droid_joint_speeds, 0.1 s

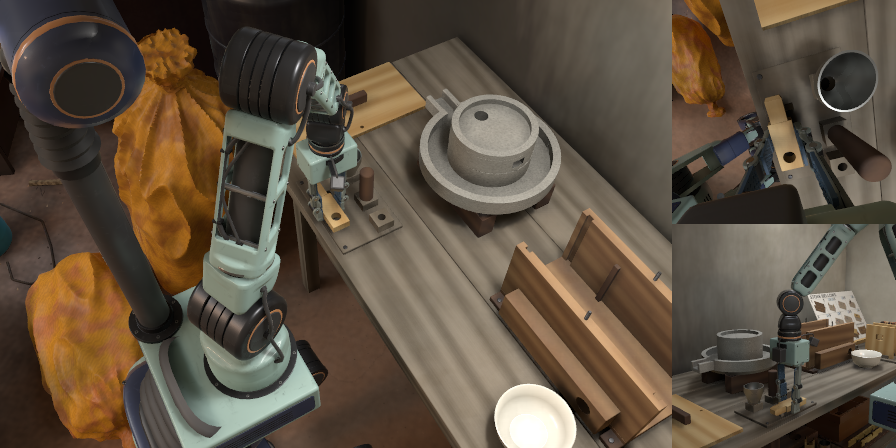R joints -22 16 21 128 -9 36 -41, 303 241 30, 0 1 -100, 100 -1 0, 34. Torso joints 239. Base. Camera -54 -475 1070, 27 52 -81, 87 -49 -2

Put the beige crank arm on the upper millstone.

[0.12, -0.29, 0.09, -0.10, 0.19, 0.37, -0.18, 0.82, 0.000, 0.000, 0.000, 0.00]
